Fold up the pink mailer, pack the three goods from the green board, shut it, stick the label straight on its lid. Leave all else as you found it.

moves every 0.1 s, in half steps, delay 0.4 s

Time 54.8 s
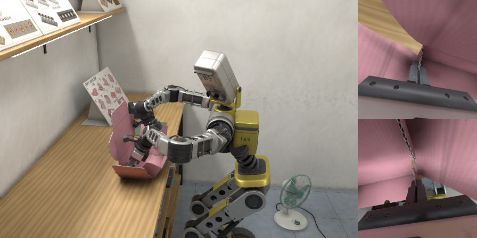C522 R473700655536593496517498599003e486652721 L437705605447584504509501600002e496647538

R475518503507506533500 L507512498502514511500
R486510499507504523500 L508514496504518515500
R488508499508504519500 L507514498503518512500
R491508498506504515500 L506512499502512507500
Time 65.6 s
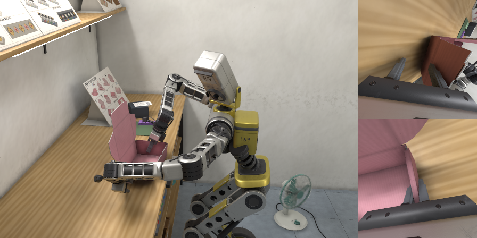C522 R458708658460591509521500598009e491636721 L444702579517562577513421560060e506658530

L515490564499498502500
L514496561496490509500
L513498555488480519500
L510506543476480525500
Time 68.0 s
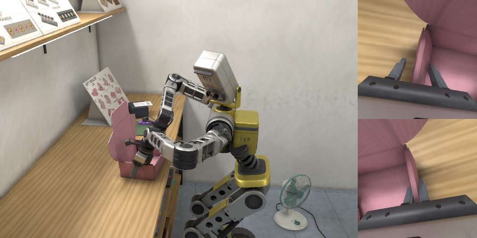C522 R458708658460591509521500598009e491636721 L446708602460591509522500598058e502650533

R500502503500500500500
hold
hold
L500500500500500500497
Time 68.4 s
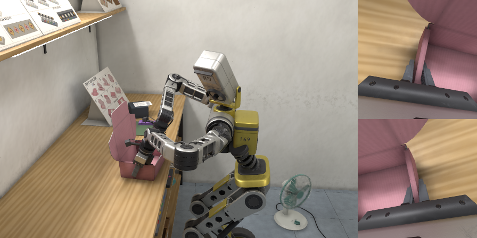C522 R458708657460591509521500598009e491636721 L447708601460591509522500598013e502651533

hold
R502502504507500498510 L500498497494500501510
R504502508518500496500 L499498492484500505500
R506508509521500496500 L497504490481500506500
R504518505 L499516494489500502500
R502526504 L501526498
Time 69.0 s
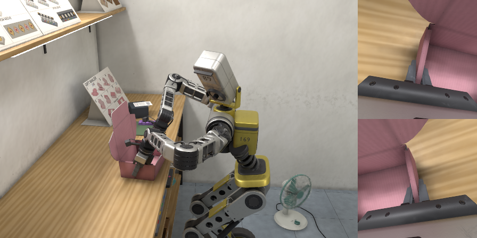C522 R458708658460591509521500598009e491636721 L447708601460591508521500598009e502651533

R502534504 L501532498
R502540504 L501540498
R499546504 L500546497
R499548504 L498548499e496524499
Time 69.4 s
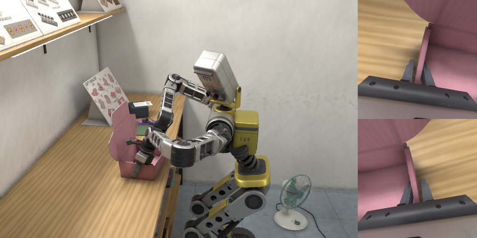C522 R459709659462591517521490597019e490635717 L446709600458591500521510597019e499649535

hold
R494502501502500501500 L494504498500500500500e501498498
R493500500 Le502490501
L488500499500498513500
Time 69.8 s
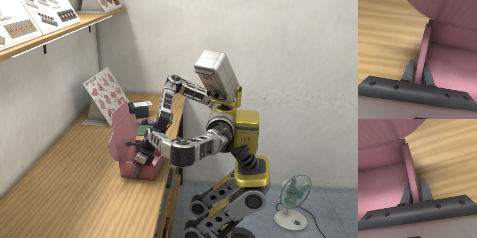C522 R460710658466593515521492597019e489638717 L447710600461592500522510597019e498649536

hold
R497504500502500507500
hold
R499510502504500508500 L498512496501498508500
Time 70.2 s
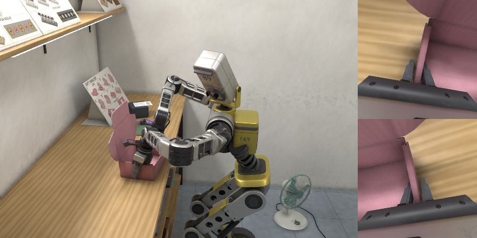C522 R460710658470594514520492598019e489638718 L447710600466594500523509597019e498648536

R496518505508500516500 L498520493501496516500
R496526505508498516500 L498530493501496516500
R499538504507498510500 L499542494
R499548504 L499552494
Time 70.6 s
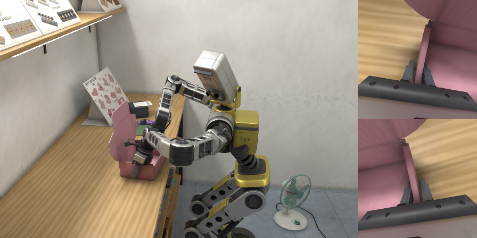C522 R459710658468593515521492597019e489637718 L446710600463593500523509597019e498648536

R499554504 L500558493
R496500499502500501500 L497502498502500501500
L496506499501500498500
hold
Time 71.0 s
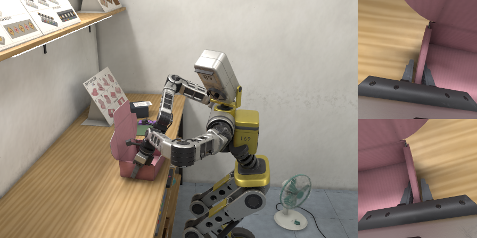C522 R459710658463592516521491597019e489637716 L446710600459591500522510597019e498649536

R500500500
L497506498
R500504500501500506489 L497506498501500506489
hold
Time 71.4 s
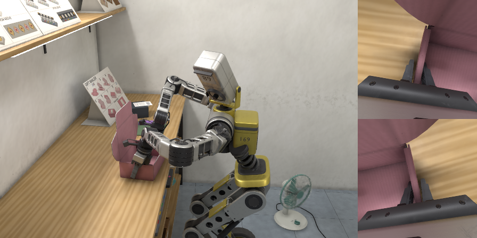C522 R458710658467593516521491597019e489638717 L445710600464593500523509597019e498649536

L498508496
hold
R499506504505498504500 L497508498
R494504531502496507495 L500508523502496507495
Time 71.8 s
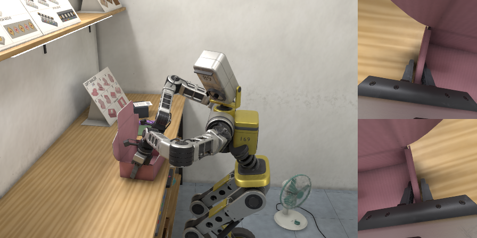C522 R458710658465592516521491597015e489637717 L445710600462592501523509597015e498649536

R487504563497492510500 L505506559508490509500e460480533
R481504588496488512500 L507508583508488509500e441472551
R480504593497488510500 L505508589507488510500e435474563
R480506590500488507500 L505510586504488508500e432478576
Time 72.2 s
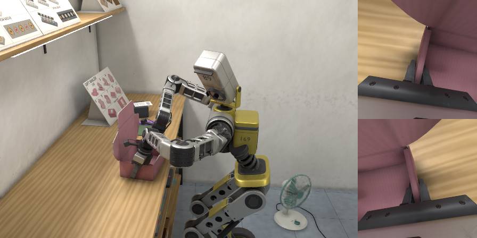C522 R458710658464592514521494598012e490637718 L445710601462592502523507597013e498649536

R481506588501488506500 L503510585502490507500e437480580
R485506564 L501510561502494507500
L499510527
R494506505502498504500
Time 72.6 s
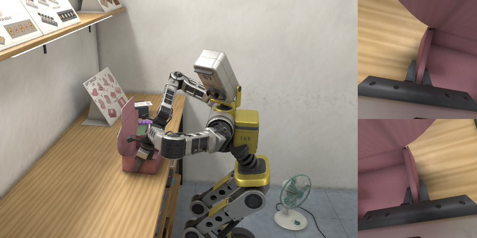C522 R455709674458591506514500599009e497637740 L447709617459591505513501599010e485643549

hold
hold
R493506502499498504540 L498510503501500506540
R495506504499498504540
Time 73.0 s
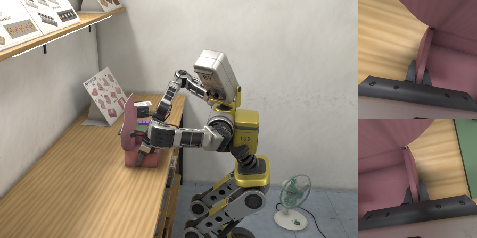C522 R454709684458591504510500600009e501637746 L448709627459591504509500600010e480641556

R495506504502500504540
R498506503502500504516
R499506502
hold
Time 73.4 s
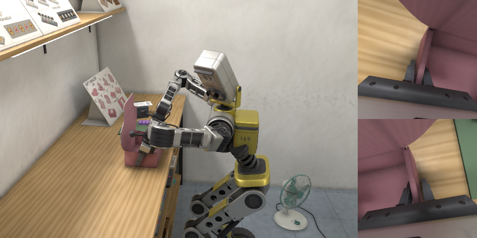C522 R453709684458590504509500600038e501637746 L447709627459591504509500600030e480641556

hold
R499494502 L500498500
R499480502 L500484500
R499478502 L500480500
